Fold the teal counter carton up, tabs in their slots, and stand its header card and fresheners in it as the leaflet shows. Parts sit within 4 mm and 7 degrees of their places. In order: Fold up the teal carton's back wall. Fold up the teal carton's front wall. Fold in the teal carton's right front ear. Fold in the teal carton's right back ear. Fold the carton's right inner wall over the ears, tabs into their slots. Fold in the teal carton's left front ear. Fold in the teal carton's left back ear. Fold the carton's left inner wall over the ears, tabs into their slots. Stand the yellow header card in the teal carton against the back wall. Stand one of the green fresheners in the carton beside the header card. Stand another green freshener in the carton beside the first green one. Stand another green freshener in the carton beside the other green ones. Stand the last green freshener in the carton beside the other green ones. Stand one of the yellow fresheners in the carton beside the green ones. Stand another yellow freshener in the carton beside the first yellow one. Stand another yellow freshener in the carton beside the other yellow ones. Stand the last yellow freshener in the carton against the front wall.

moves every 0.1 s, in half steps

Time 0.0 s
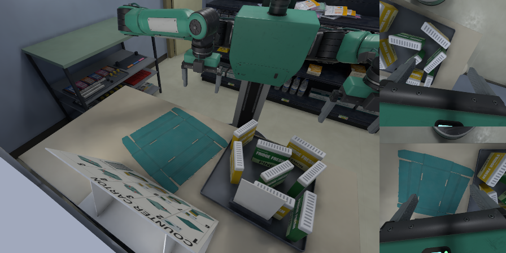C545 R507597399500600501593500464110e439556460 L603590342501600500593500463110e693548365

R501498502 L501498502
B501498495
B505492483
B509485467
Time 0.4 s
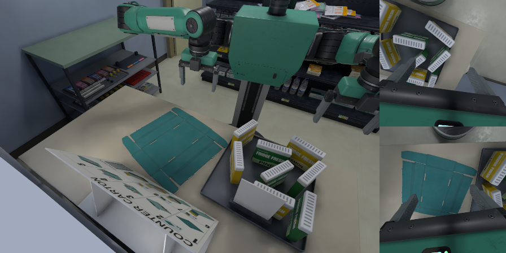C545 R503597402499600501592501461110e437556463 L597590341500600500592500460110e688548363

B512479453
B515474442
B517470435
B517470434
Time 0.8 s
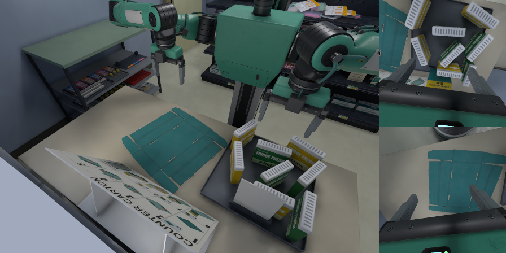C545 R473597419500600501583500444110e422556489 L554591342501600500583500444110e652548347

B516471437
B514475444
B511480456
B507487470
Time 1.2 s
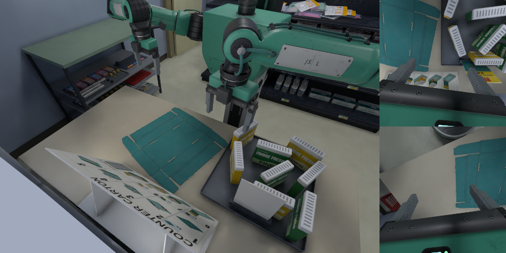C545 R452597438501600501574500432110e413556517 L520590349501600500573499432110e615548338

B503494486
hold
hold
hold
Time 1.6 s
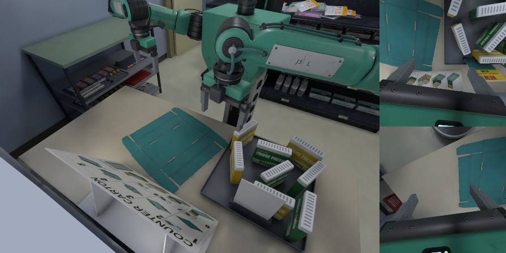C545 R452597439500600501573501431110e412556521 L519590350500600500572500431110e610548337

hold
hold
hold
hold
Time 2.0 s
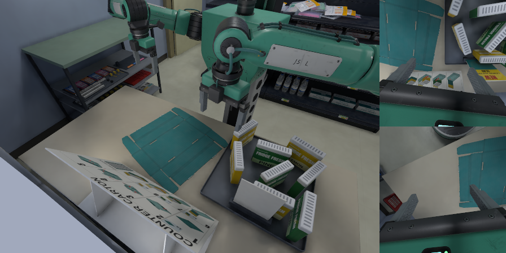C545 R451597439501600501573500431110e412556521 L518590350501600500572499431110e610548337

R496510469500518500460 L470514526515500514460
R490524435500538500460 L432528554529500527460
R485534411500548500460 L413538566538500536460e478546485
R483538401499554501460 L402540575544500541476e477558484
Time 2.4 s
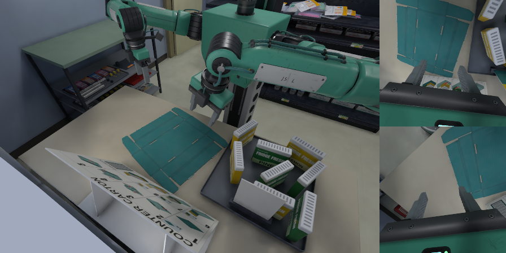C545 R448603424501600501550501413056e412556510 L503597361480595522569530434056e606555335

R483540399499558501460 L399538581547500544500e474568484
R483538399497560500460 L405536578544500544500e471574487
R483538399497560500473 L421528563536500537500e473566491
R483538399499558501500 L442518547529498527500
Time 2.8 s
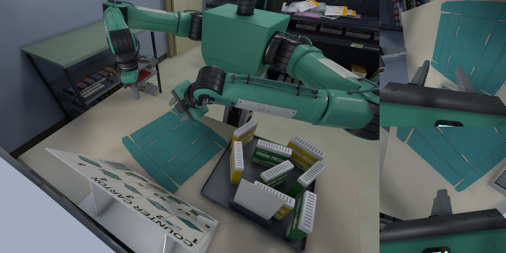C545 R444612401501600501506501400000e415558491 L484605376456576548555565448054e600569332

R483538399499558501500 L470508526516498515500
R483538399496560502500 L492500512
R482538400496560502500e538514410 L500498506500500503500
R483538399499558501500
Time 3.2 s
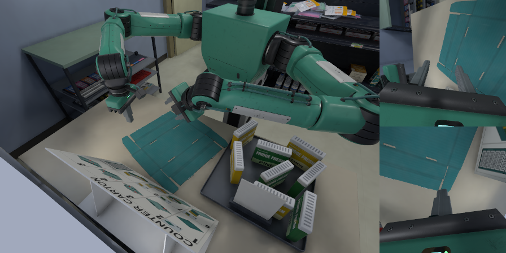C545 R440621378501600501462501408000e422561472 L482606378452571551553570452054e599572332

R483538399499558501500 L501498501
R482538403496556502500
R485528423496546502500
R490518447499532501500
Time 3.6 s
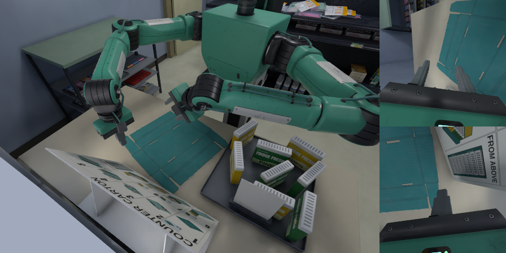C545 R437629358501600501430501428000e433567453 L482606378452571551553570452054e599572332

R494508475499516501500
hold
hold
R500496503
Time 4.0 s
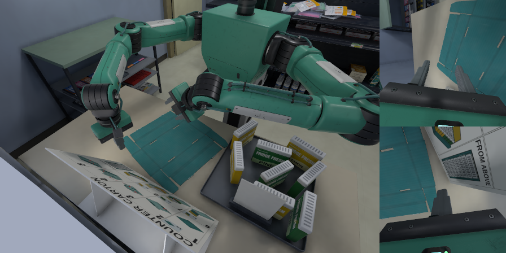C545 R436630356500600500427500431000e436568450 L482605378452571551552570452054e599572332

hold
hold
R502496504
R500496506 L500498506
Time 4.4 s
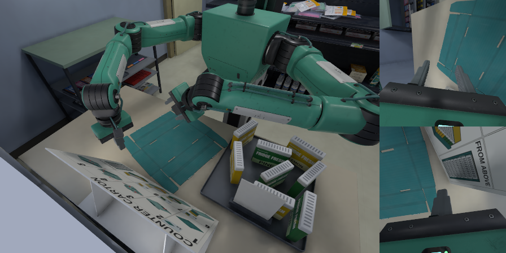C545 R436630356500600500427500431000e436568450 L482606378452571551553570452054e599572332

hold
hold
hold
L499498501
L497498500497500503500
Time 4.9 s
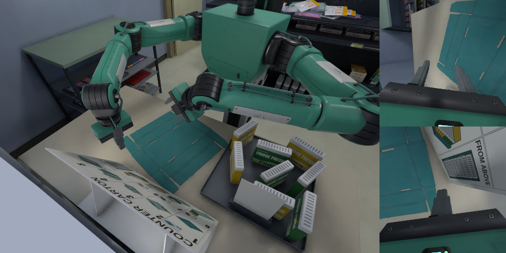C545 R436630356500600500427500431000e436568450 L481605378452571551552570452054e599572332

L493500496495500506500
L486500489490500510500
L478498482483500515500
L475498477479502519500
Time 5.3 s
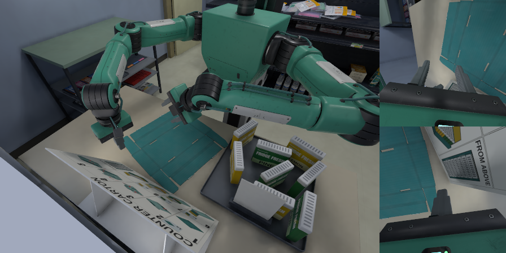C545 R436630356500600500427500431000e436568450 L478606375445571545545570445054e599573332

L471496473475502523500
L465492467468502528500
L464486463463504531500
L461482460460506534500
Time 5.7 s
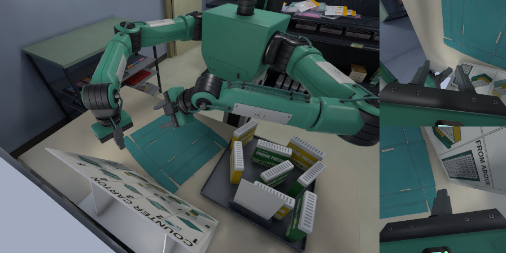C545 R436630356500600500427500431000e436568450 L470604366431566529529562427054e599573332

L459474459456508538500
L458466460452508540500
L458458463445510541500e494498500
L461450469439514544500e497498500
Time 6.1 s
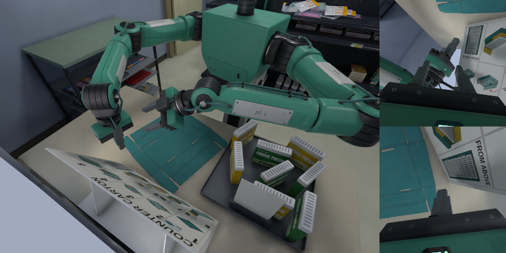C545 R436630356500600500427500431000e436568450 L460596357414550513506533406054e599574332

L464442477436516544500e494502500
L468436487433518544500e492506500
L474434498428520545500e492506500
L482434510425522545500e494504500
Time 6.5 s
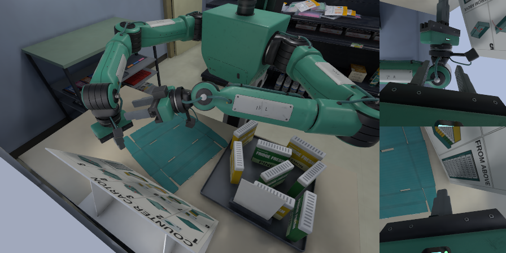C545 R436630356500600500427500431000e436568450 L454582354403523507488479403054e598574332

L488436524422524545500e494504500
L495440537421526543500
L503448549418528541500
L510462559416528539500
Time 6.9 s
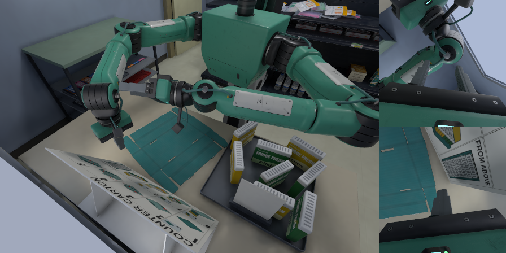C545 R436630356500600500427500431000e436568450 L453571363402499522487422438054e598574332

L517478566416530539500
L523494569416532536500e492508500
L527510570416534534500e492508500
L530524567416534531500e492506500
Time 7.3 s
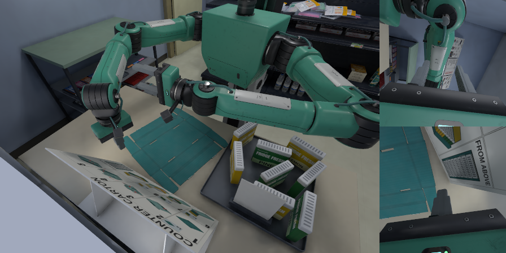C545 R436630356500600500427500431000e436568450 L459571378413496548505400500054e598575332

L533538561417534529500e492506500
L534550554421534525500e492506500
L535562544424534522500e492506500
L535568533426534521500e492504500
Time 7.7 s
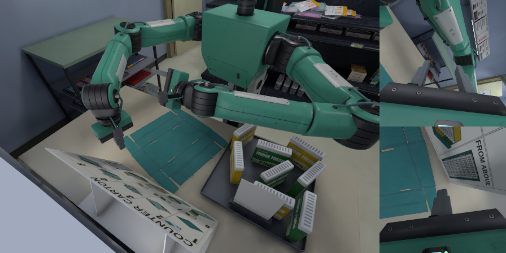C545 R436630356500600500427500431000e436568450 L467583388427516567531420552054e598576332

L533572520430532516500e492504500
L533574509434532512500e492504500
L531572499437530509500e492504500
L529568489441528507500e492504500
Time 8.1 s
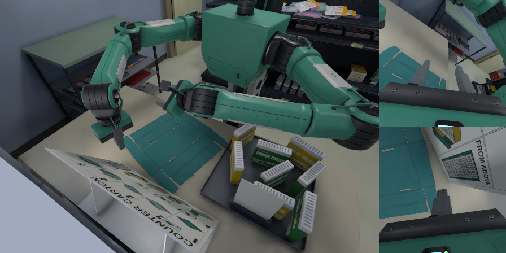C545 R436630356500600500427500431000e436568450 L474600389441544568553458574054e598577332

L526562484448526506500e494502500
L524556481452522504500e494504500
L521550478458520501500e492504500
L518540475462518500500e492500500
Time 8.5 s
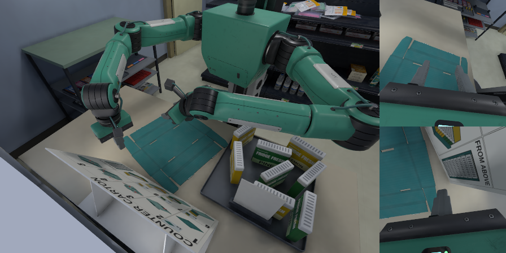C545 R436630356500600500427500431000e436568450 L479612383450564558566485573054e597577332

L515534478467514500500e494500500
L512526481475510501500e497504500
L509518484480508498500e494502500
L507512490486506498500
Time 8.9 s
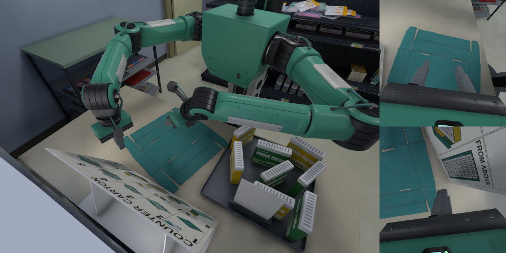C545 R436630356500600500427500431000e436568450 L481618379455574549572498569054e597577332

L503506497492504500500
hold
L501498501
hold
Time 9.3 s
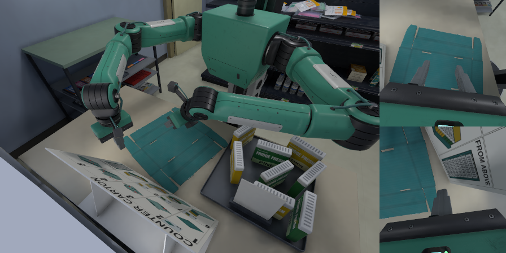C545 R436630356500600500427500431000e436568450 L482619378455575548573500568054e597577332

L500498503
hold
hold
hold
L499498504
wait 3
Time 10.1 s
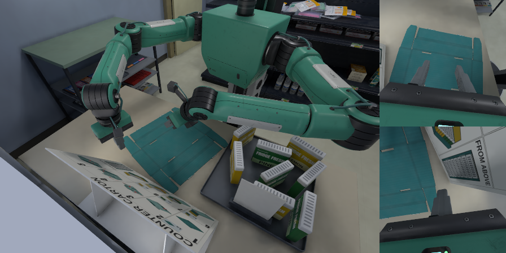C545 R436630356500600500427500431000e436568450 L481619378455575548573500568054e597577332

R506540505 L504536504
R509582508 L507578504
R510596507 L507606501
R509584505 L507612501
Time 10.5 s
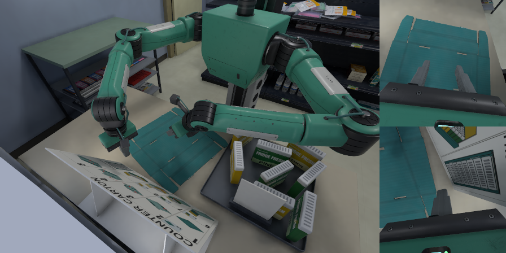C545 R438644357500600500427500431000e436576450 L482634378455575548573500568054e598584332

R507560507 L507596504
R504534507 L507574504499502499500e494530503
R503514506 L503548503
L500528503
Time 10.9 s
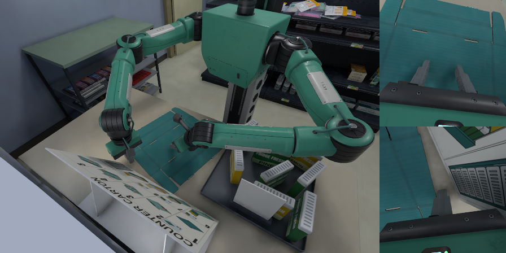C545 R439654358500600500427500431000e436580450 L483651379456576548574500568054e597591332

L500514503
hold
hold
R499498501
hold
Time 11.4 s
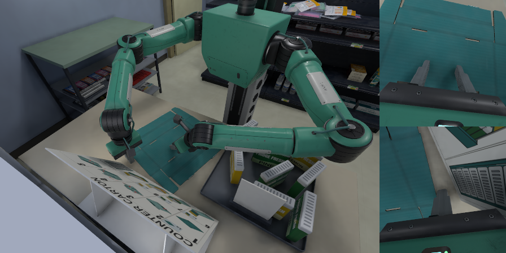C545 R439654358500600500427500431000e436581449 L483651379455575549574500568054e597592333

R497498503
hold
hold
hold
R506500508 L501512501
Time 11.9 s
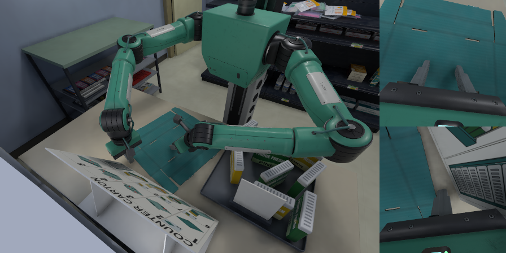C545 R439654358500600500427500431000e436581450 L483651379455575549574500568054e597592333

R510502515 L500514500
R507496513
R506492508
R507486507 L499514499499498499500
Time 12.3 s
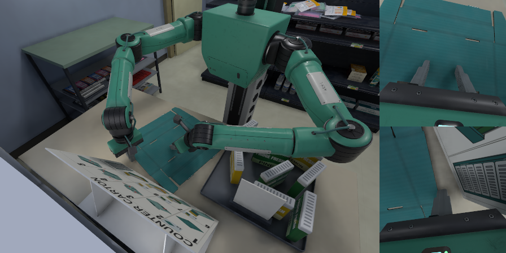C545 R440653360499600499427499431000e434580451 L483651379455575549574500567054e598592333

R509482508
R512476511
R515474514
R519472518
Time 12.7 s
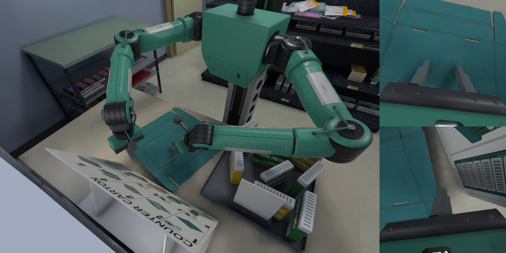C545 R441649361499600499427498432000e433577453 L483651379455575549574500567054e598593333

R522476521
R526488525
R531500529
R535508533
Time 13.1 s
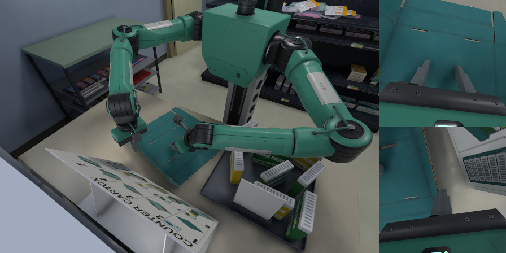C545 R445644365499600499427498432000e430574456 L483651379455575549574500567054e598593333

R536512534
R529506527
R525506523
R520506519
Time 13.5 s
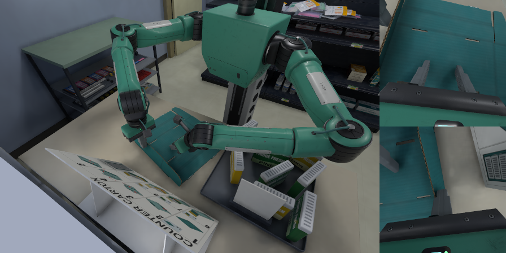C545 R451646371499600500427499431000e428574459 L483651379455575549574500567054e598593333

R517504516e499496501
R513502512
hold
R504500504
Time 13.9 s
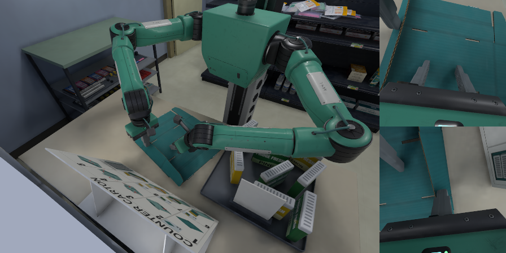C545 R453647373499600499427499431000e427573460 L483651379455575549574500567054e598593333

hold
hold
hold
hold
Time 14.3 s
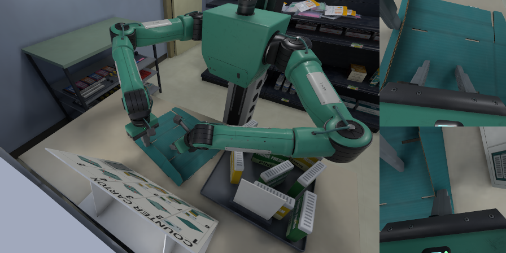C545 R454647373499600499427499431000e427573460 L483651379455575549574500567054e598593333

hold
hold
hold
hold
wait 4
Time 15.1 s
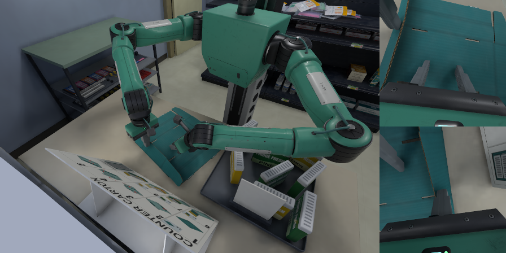C545 R454647373499600500427499431000e427573460 L483651379455575549574500567054e598593333

hold
hold
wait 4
R493474493
R487450490
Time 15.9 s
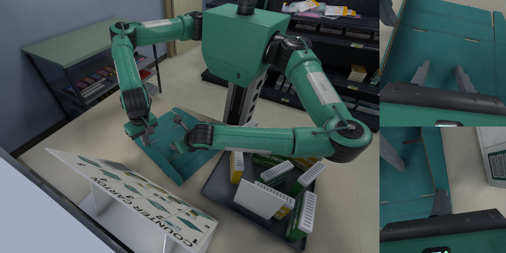C545 R452643371500600500427499431000e428572460 L483651379455575549574500567054e598593333

R503444517
R528456554
R546470579
R558488593
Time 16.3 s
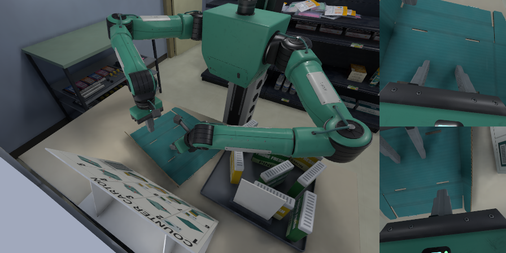C545 R460635384500600500427499431000e424566467 L483651379455575549574500567054e597593333

R569496593e480484542
R579502588e488486527
R586504578e495488514
R593508571
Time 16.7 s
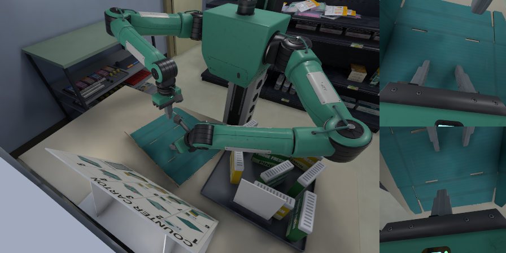C545 R478635403499600499427499431000e421562474 L483651379455575549574500567054e597593333

R597510567
R598510562
R598516562
R591520561e520504461
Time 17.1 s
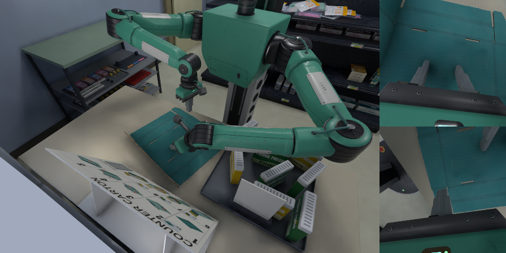C545 R499638417499600500427499431000e424562468 L483651379455575549574500567054e597593333

R569524552e517504467
R544526538
R522516521
hold
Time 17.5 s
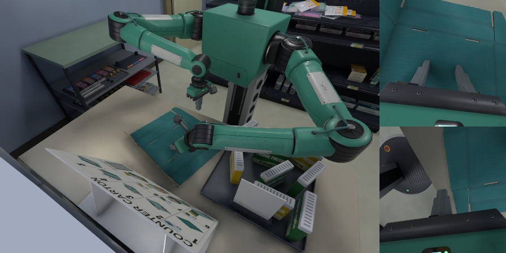C545 R508642424499600500427500431000e427563462 L483651379455575549574500567054e597593333

R499500501
R499500501
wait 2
R500500500
R499502499
R499502499
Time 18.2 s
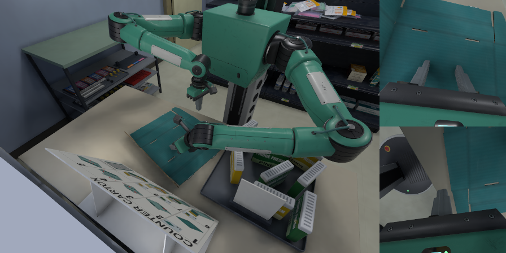C545 R508642423500600500427500431000e427563462 L483651379455575549574500567054e597593333

hold
hold
R497532500 L501516501
R496562499 L504516504
R496558499
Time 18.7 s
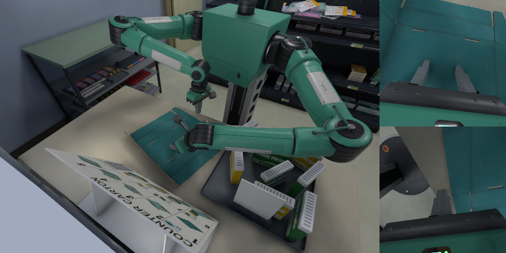C545 R507649423500600500427500431000e427568461 L483651379455575549574500568054e598593333

R496536499
R497520500
R499508499
R491510495
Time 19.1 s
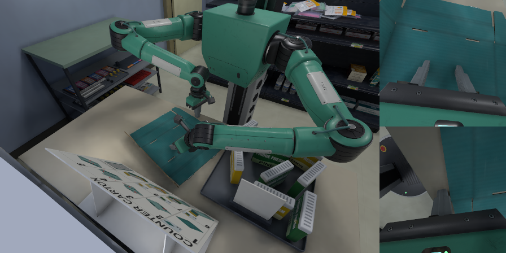C545 R507653423500600500427500431000e427571461 L483651379454575549573501568054e598593333

R487508490
R486504489
R490500490
R493492493
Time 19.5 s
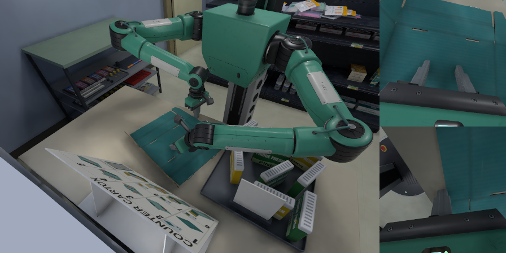C545 R506653422500600501427501431000e427571461 L483651379454575549573501568054e598593333

R491484492
R488474489
R487470488e497474509
R483470484
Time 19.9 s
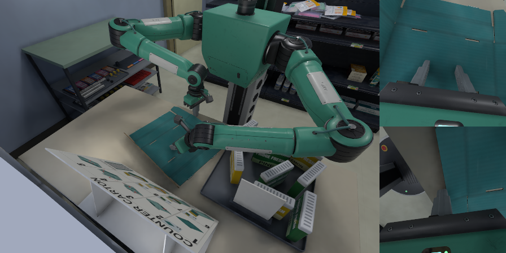C545 R504649421501600501427501431000e426568463 L483651378454575548573501569054e598593333

R481472479 L506516508
R475484474
R468494470496502502500
R462502464
